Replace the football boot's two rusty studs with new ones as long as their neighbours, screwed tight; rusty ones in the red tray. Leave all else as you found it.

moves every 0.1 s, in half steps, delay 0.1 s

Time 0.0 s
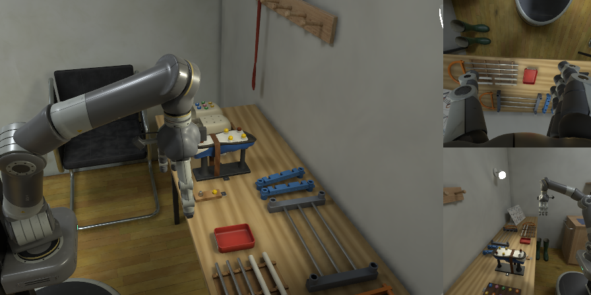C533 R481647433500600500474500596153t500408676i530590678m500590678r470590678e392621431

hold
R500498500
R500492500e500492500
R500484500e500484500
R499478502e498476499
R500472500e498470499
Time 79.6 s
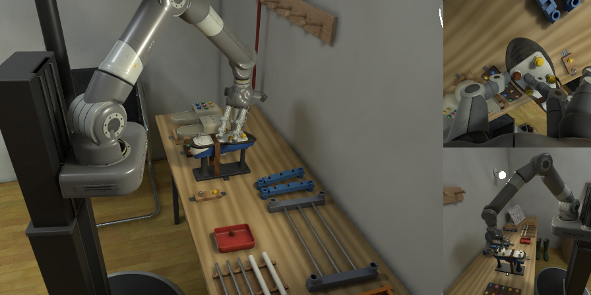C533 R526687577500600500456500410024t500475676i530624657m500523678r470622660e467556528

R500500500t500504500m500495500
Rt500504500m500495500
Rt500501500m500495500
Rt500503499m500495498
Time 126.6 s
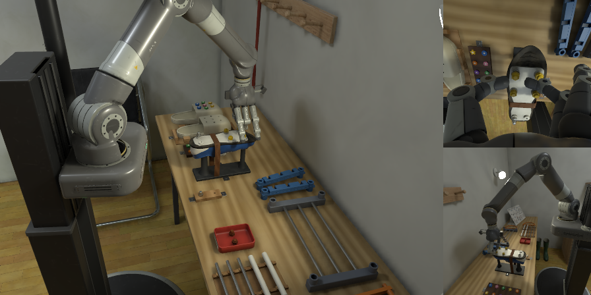C533 R526684576500600500528500404028t500473658i530617663m500524660r470615664e468554524

R500478500
R500488500r500502498
R500494500i500502498
hold
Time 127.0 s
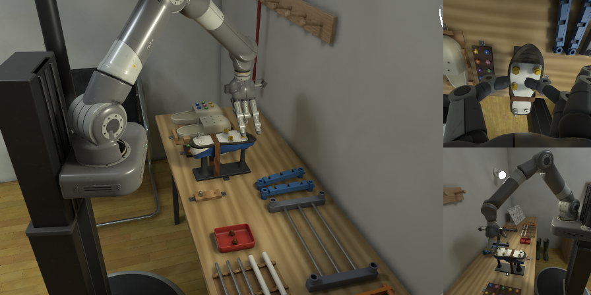C533 R526679577500600500527500404027t500474658i530623659m500524660r470624657e467552522

Ri500503497r500503497
hold
hold
R499490497
R494480492
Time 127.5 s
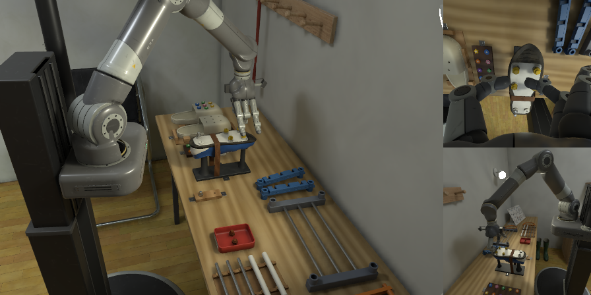C533 R526678576500600500527500404027t500474658i530622659m500524660r470622659e467552522

R483478475
R472482459
R461486440
R451494426
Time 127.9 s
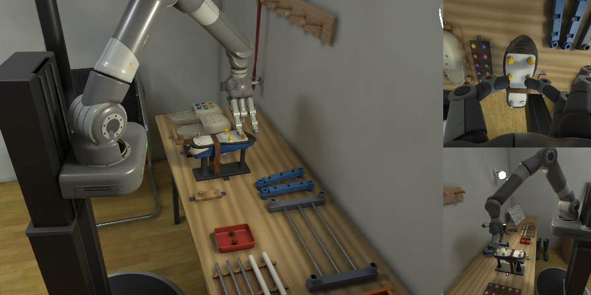C533 R522674570500600500528500404027t500474658i530622659m500524660r470622659e463547518

R442504417
R436512408
R436522408
R438534409
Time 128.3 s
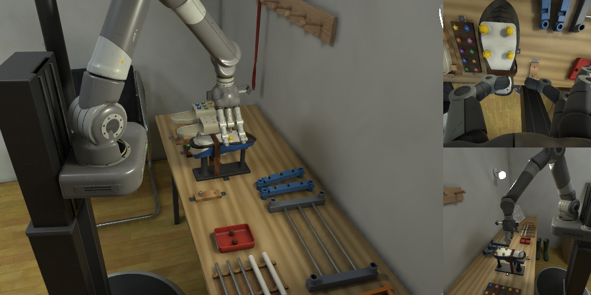C533 R508676551501600501527500404027t500474658i530622659m500524660r470622659e455538507

R439546412
R442556417
R447568425
R454582436
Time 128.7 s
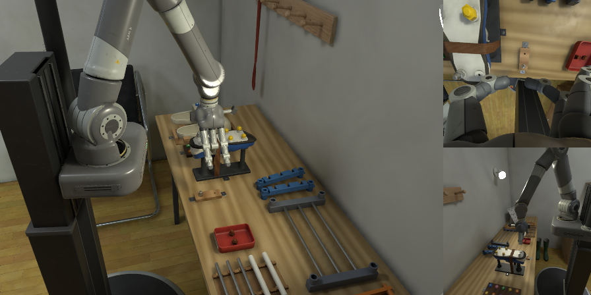C533 R495687531500600501528500404027t500474658i530622659m500524660r470623659e452534500

R471590456
R485592476
R493586489
R497574497
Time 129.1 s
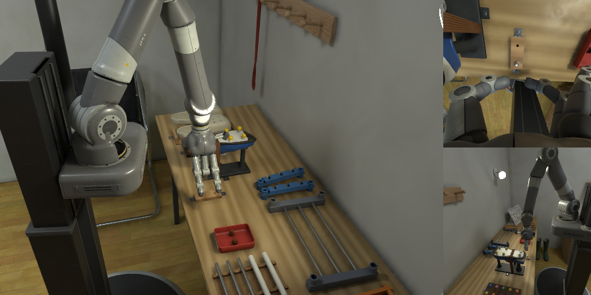C533 R489709523500600500528500404027t500474658i530622659m500524660r470623659e468545509

R500556500
R500542500
R501528498
R500518500
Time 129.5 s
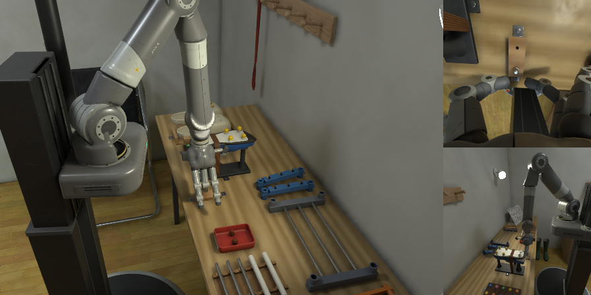C533 R489720523500600500527500404027t500474658i530622659m500524660r470623659e476553514

R500510500
hold
R500502500
hold
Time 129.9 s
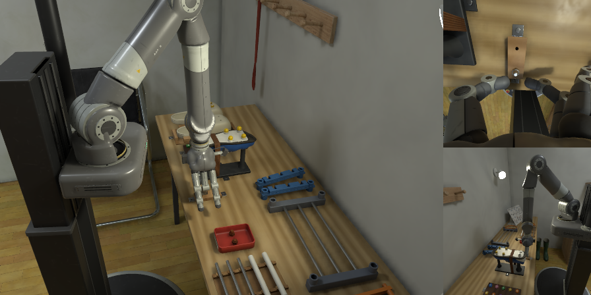C533 R489721523500600500527500404027t500474658i530622659m500524660r470623659e477554514

hold
hold
R500498500
hold
hold
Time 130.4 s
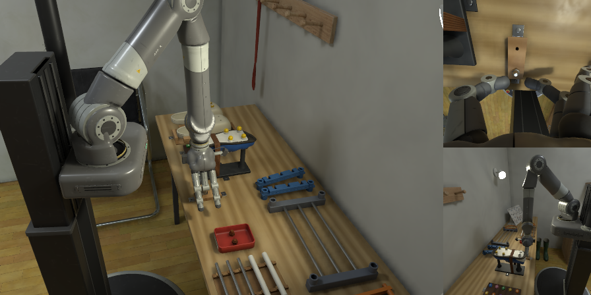C533 R489721523500600500527500404027t500474658i530622659m500524660r470623659e477554515

hold
R500506500
R500514500
R500520500
R498524499
